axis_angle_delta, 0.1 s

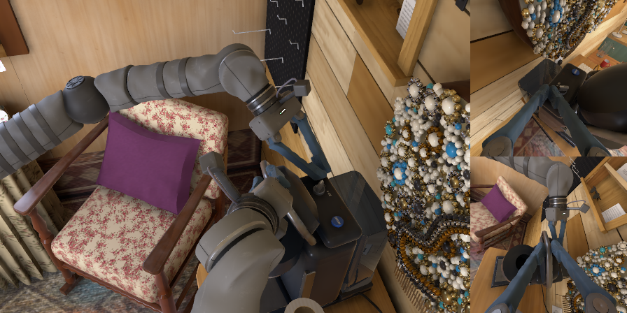R 654 26 434, 40 75 -53, 73 9 68, 13. L 790 105 322, 48 -63 -61, -80 -59 -2, 0. Camera 482 -421 1038, 17 64 -75, 97 -26 0

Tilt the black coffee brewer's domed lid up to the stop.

right position: 2.5 0.3 0.7; rotation: -0.18 0.89 -0.41 2.5; gripper: 0.1
left position: -0.1 0.0 -2.4; rotation: 0.47 0.87 -0.14 2.1
